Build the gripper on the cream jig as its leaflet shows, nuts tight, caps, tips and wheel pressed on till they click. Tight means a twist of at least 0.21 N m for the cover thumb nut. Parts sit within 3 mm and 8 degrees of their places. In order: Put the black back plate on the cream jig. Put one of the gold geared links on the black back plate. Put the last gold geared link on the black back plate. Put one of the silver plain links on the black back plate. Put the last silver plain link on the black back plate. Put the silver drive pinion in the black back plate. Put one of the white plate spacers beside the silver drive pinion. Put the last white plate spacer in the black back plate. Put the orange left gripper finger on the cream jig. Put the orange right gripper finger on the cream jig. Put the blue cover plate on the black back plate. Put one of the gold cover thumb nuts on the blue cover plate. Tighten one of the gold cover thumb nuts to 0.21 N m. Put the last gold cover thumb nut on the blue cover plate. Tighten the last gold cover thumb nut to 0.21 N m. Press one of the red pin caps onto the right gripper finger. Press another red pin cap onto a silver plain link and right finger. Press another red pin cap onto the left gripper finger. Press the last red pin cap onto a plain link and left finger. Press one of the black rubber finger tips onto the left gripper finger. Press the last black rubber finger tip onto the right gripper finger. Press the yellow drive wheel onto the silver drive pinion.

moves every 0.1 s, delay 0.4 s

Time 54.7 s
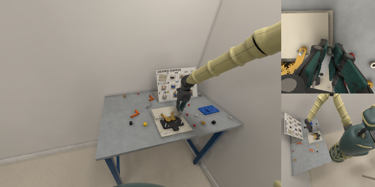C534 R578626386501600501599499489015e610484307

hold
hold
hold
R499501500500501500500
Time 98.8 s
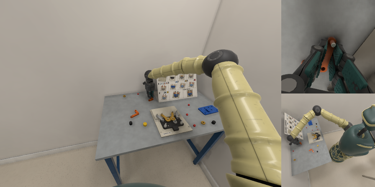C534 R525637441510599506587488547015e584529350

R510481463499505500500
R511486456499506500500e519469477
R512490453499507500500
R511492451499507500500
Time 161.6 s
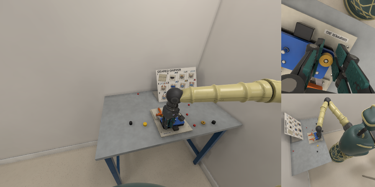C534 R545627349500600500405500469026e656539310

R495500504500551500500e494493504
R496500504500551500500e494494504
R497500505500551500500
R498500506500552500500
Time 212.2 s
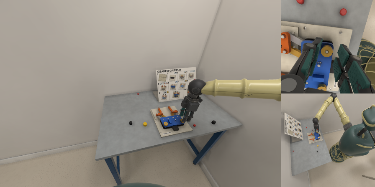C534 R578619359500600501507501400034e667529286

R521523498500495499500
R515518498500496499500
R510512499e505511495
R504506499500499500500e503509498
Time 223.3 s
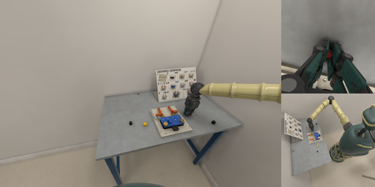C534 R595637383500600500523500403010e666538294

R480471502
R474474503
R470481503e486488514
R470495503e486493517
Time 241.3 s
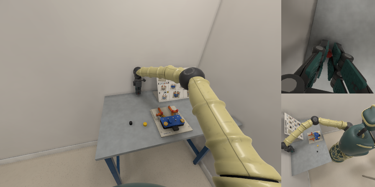C534 R494634454499600505523505403011e567549358

R523493450499495500500
R524493449499496500500
R525494449498496500500
R524494450498495500500
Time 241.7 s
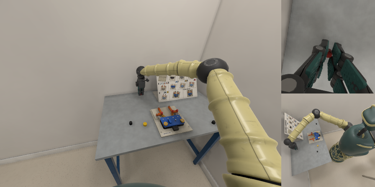C534 R502628438498600506529507404011e585536352

R523495450499495500500e539489476
R524496449499495499500e539491475
R525497449499495499500
R524498450499495500500
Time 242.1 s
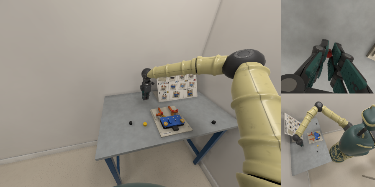C534 R513625416498600506535507407011e604527343

R521501454498496500500
R518502461498497499500
R514503473499497499500
R509504482
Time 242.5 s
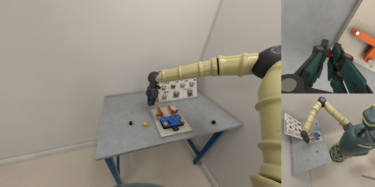C534 R524623395498600506542507410010e621522331

R504503491
hold
hold
hold
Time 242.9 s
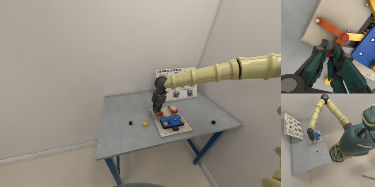C534 R532623378497600505547506412010e632520322

hold
R500501500
R499502500
R499504500
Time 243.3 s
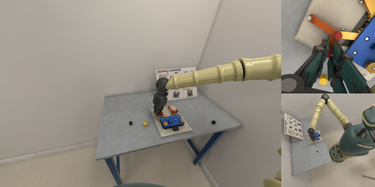C534 R533624376498600505547505412010e633520321

R499506500
R500507499
R500507499
R500507500
R500507500
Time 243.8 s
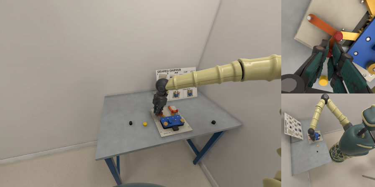C534 R533626376498600505547505412010e633520322

R500508500
hold
hold
R500502499
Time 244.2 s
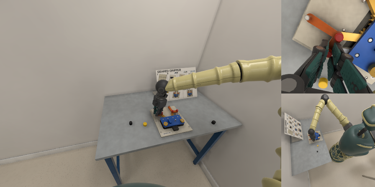C534 R533628376498600505547506412010e633521323

R500498499
R500497499
hold
hold
hold
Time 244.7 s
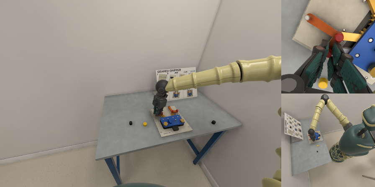C534 R533627376498600505547506412010e633521322

R500498500500500500530
hold
hold
hold
hold
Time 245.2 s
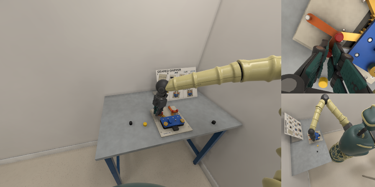C534 R533627375497600505547506412010e633521322

hold
R499497500
R499492500
R496487499
R491483497e497495499
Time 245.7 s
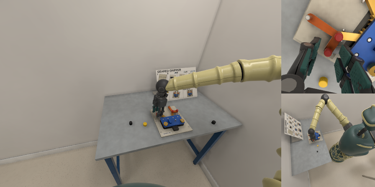C534 R533627376497600505547506412040e633520322

R481483494499500500500
R469487491
R460494489498500499500
R456503487498500498500
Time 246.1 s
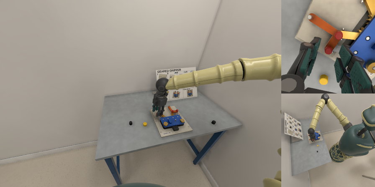C534 R533624375497600505547506412040e633519321

R456509487498500499500
R457511487498500500500e462500522
R457512488498500500500e462502522
R457513488e461503520
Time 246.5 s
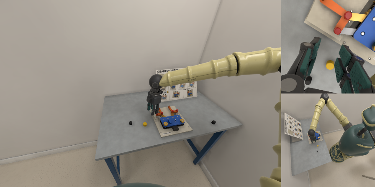C534 R521618372498600503547504412040e624515325

R460513488e463503517
R465513489500499500500e467503514
R473511492e474503511
R482508494e483503507
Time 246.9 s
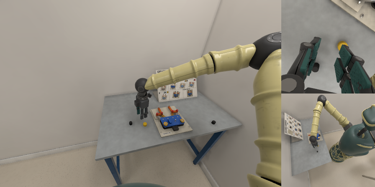C534 R502623366500600500547500412040e606514335

R490504496
R496501498
hold
hold
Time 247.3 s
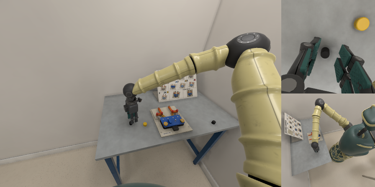C534 R487628361501600500548500412040e591515341

hold
R500507499
R500514499
R500515500
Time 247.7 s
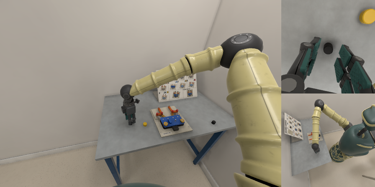C534 R484629360500600500548500412040e589515342

R500511500
R500508500
R500505500
R499503500
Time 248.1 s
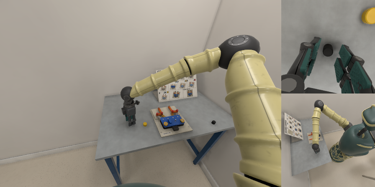C534 R484633360500600500548500412040e588516343

hold
hold
R500499500
R500499500500500500460
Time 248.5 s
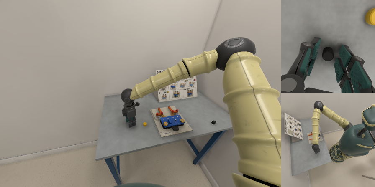C534 R484636360500600500548500412040e587518344

hold
hold
hold
hold
R500497499
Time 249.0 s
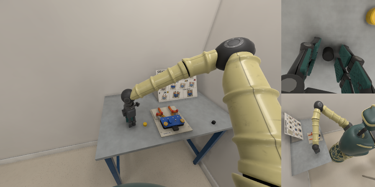C534 R484637360500600500548500412036e587518344

R501492500500501500500
R506485504
R514480508500502500500
R527479515500504500500
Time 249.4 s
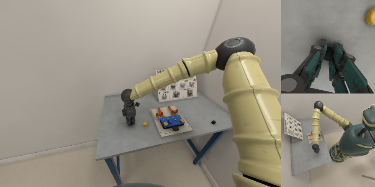C534 R484636360500600500548500412016e587518344

R537481522500505500500
R543483526500506500500e540501485
R545486527500506499500
R546487527500506499500
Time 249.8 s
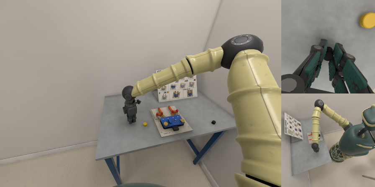C534 R487631362500600500546500411015e591515341

R546488527500507499500
R546492527500507500500
R545496527500506500500
R541500525500506499500
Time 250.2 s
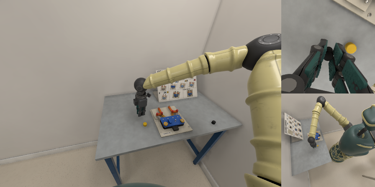C534 R504623373499600500539500408015e608515335

R535501521500505499500e518509493
R526502515500504499500
R516502510
R507501505501501499500
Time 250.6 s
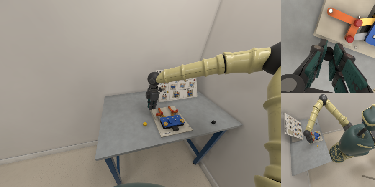C534 R525620385499600500529500404015e622517328

hold
R499499500
hold
R500500500
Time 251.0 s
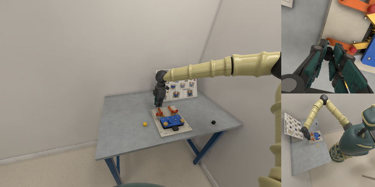C534 R537620392500600499524499403015e628520326

R503502500
R506505501
R504505501
R501504501
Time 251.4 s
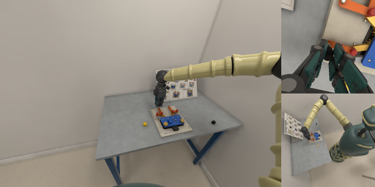C534 R537620393500600500523500403015e628520326

R500505500
R500506500
R500507500
R500507500
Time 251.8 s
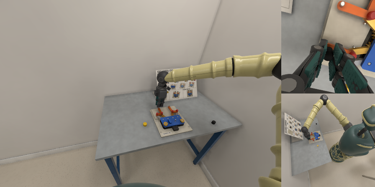C534 R539622393500600500523500403015e629521325

R500507499
R500509499
R500509499
hold
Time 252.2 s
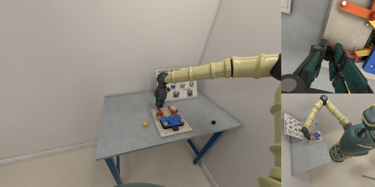C534 R539624393500600500523500403016e629522326

hold
hold
R500501499499500500537
hold
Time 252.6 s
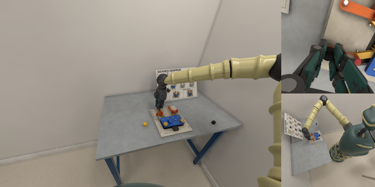C534 R539627393500600500523500403017e628522327

hold
hold
hold
hold
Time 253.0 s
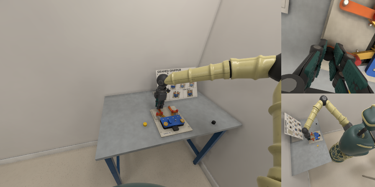C534 R539627393500600500523500403020e628523327

R499493500
R499482500500501500500
R498480495502501501500
R496488486506500501500
